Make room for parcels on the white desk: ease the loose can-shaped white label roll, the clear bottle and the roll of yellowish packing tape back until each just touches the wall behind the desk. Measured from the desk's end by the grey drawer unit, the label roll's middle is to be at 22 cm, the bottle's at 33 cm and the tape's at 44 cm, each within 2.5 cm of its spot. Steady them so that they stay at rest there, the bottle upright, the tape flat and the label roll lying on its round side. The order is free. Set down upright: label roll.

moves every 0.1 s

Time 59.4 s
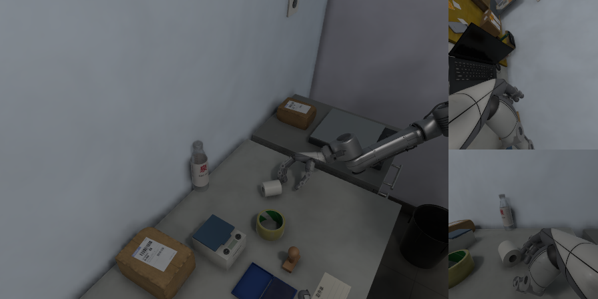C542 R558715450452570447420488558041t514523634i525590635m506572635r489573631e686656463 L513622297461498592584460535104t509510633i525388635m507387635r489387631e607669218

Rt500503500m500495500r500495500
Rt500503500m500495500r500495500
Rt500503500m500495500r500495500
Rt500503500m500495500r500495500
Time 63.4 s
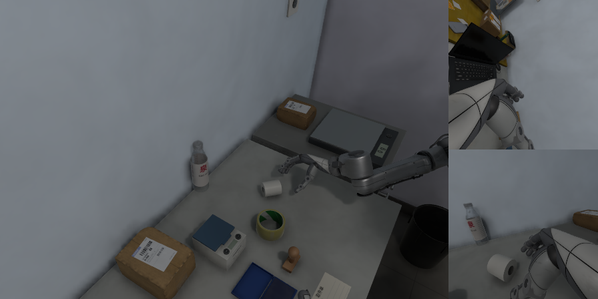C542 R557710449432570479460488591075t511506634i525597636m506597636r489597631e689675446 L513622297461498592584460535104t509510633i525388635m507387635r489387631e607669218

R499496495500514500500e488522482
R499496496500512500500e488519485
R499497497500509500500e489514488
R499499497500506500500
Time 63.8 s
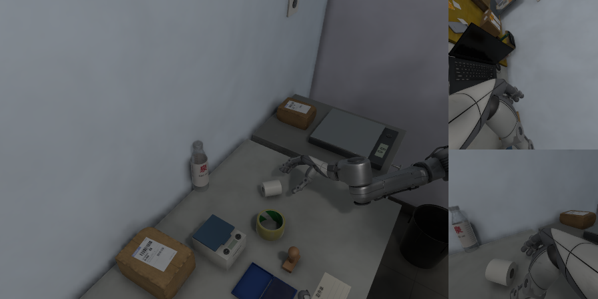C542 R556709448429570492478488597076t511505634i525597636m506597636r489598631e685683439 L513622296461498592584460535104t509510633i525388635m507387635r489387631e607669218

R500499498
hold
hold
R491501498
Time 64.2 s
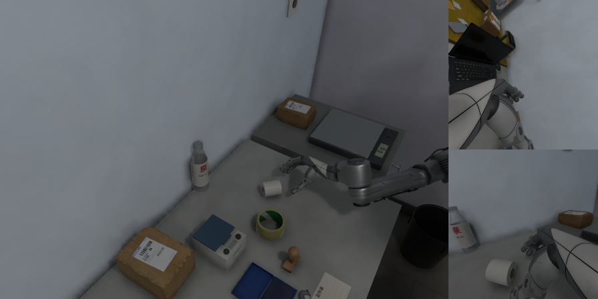C542 R556709448429570493479488597076t511505634i525597636m506597636r489598631e684684438 L513622297461498592584460535104t509510633i525388635m507387635r489387631e607669218

R481505495t500499500i500499500m500498500r500498500
R475509493t500502500i500496500m500495500r500495500e473512497
R475510493r500495500e473511496
R480509494i500496500m500495500r500495500e478509495
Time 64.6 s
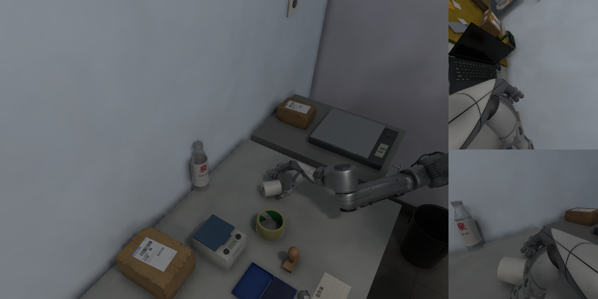C542 R545713445429570493479488597071t511506634i525594636m506593636r489593631e674689437 L513622297461498592584460535104t509510633i525388635m507387635r489387631e607669218

R487507496t500502500i500496500m500495500r500495500e484506495
R494504498t500502500i500496500m500495500r500495500e491504498
R499501499t500502500i500496500m500495500r500495500e496502499
Rt500502500i500496500m500494500r500495500e498501500
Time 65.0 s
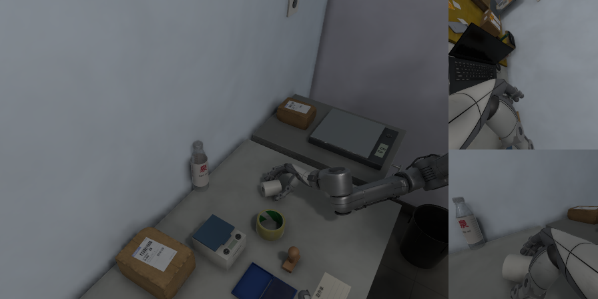C542 R542715445429570493479488597063t512508634i525589636m506586636r489587631e670690436 L513622297461498592584460535104t509510633i525388635m507387635r489387631e607669218

Rt501503500i500495500m500494500r500495500
Ri500495500m500494500r500495500
Rt501503500i500495500m500494500r500495500
Rt501504500i500495500m500494500r500495500
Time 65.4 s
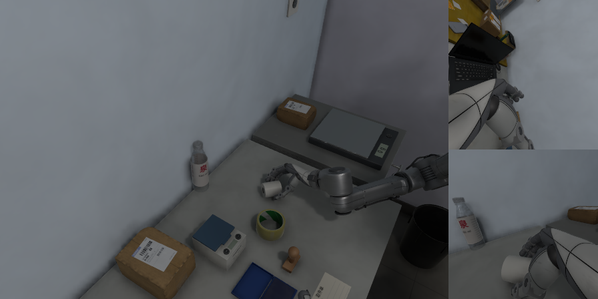C542 R542715445429570493479488597055t512511634i525584636m506580636r489581631e670690436 L513622296461498592584460535104t509510633i525388635m507387635r489387631e607669218

Rt501504500i500495500m500494500r500495500
Rt501505500i500494500m500494500r500495500
Rt500500499i500494500m500499499r500495500
Ri500494500r500495500
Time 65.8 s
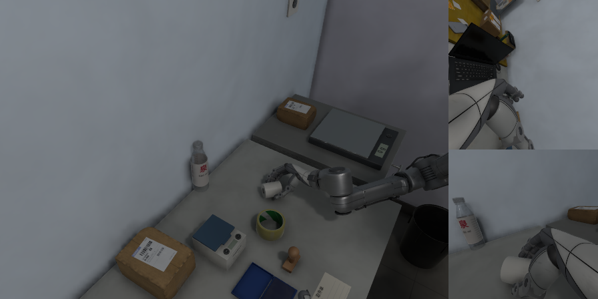C542 R542715445429570493479488597048t512512634i525576636m506577636r489574631e670690436 L513622296461498592584460535104t509510633i525388635m507387635r489387631e607669218

Ri500494500r500495500
Rt501508500i500498499m500497499
Rt502518499i500495498m500494499
R499495501t502526497i499491497m500493498r500497499
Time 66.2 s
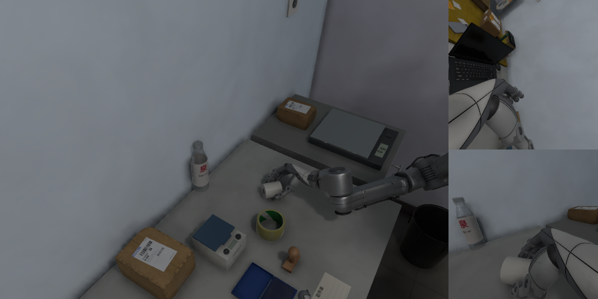C542 R542715445429570493479488597047t512512634i525575635m506576635r489572632e670690436 L513622296461498592584460535104t509510633i525388635m507387635r489387631e607669218

R495489504500501500500t502526496i499489497m500493498
R487486510500502500500t502525496i499488497m500491498r500496499
R476486517499504500500t502525496e471498508
R467490523499506500500t502525496e461499507
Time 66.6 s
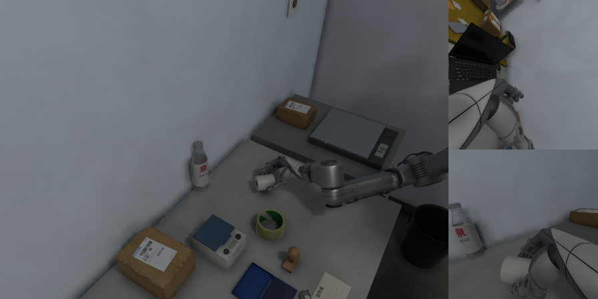C542 R534710451429570495483489598045t513513634i525574635m506575636r489572632e663690439 L513622296461498592584460535104t509510633i525388635m507387635r489387631e607669218

R462494527498508500500t502525496e455500503
R460497529498508500500t502525496e453500501
R459498530498508500500t502525496e452498499
R460500530499508500500t502525496e452497497
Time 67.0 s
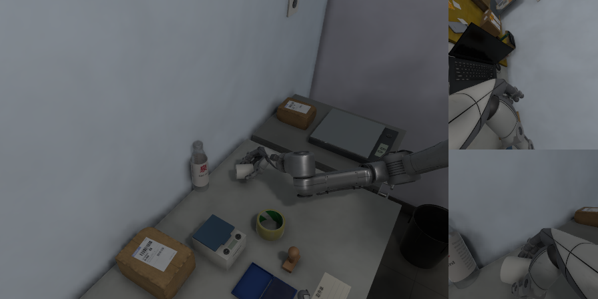C542 R519710462429570500493492599045t513513634i525574635m506575636r489572632e644689440 L513622297461498592584460535104t509510633i525388635m507387635r489387631e607669218

R460502529499508500500t502525496e452495496
R466505524499506500500t502525496
R474506519499503500500t502525496
R482507513500502500500t502525496
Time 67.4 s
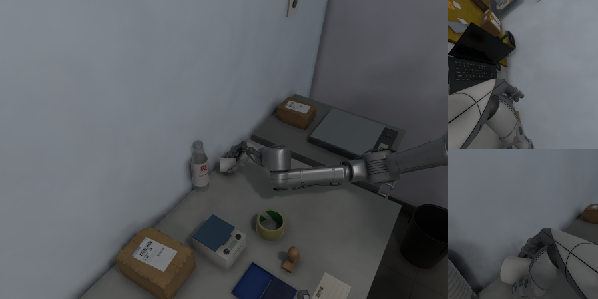C542 R503713475429570505501494600045t513513634i525574635m506575636r489572632e628687439 L513622297461498592584460535104t509510633i525388635m507387635r489387631e607669218

R488506509t502525496m500491497
R493505505t502525496
Rt502525496
Rt502525496
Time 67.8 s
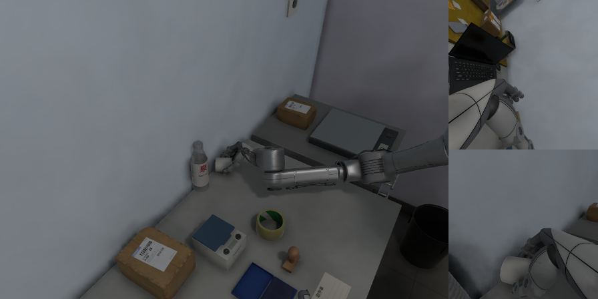C542 R501715477429571506502494600045t512513634i525574635m506575636r489572632e623687438 L513622297461498592584460535104t509510633i525388635m507387635r489387631e607669218

Rt502525496
R501498499t502525496
Rt502525496
Rt502525496
R499498501t502525496
R497498502t502525496
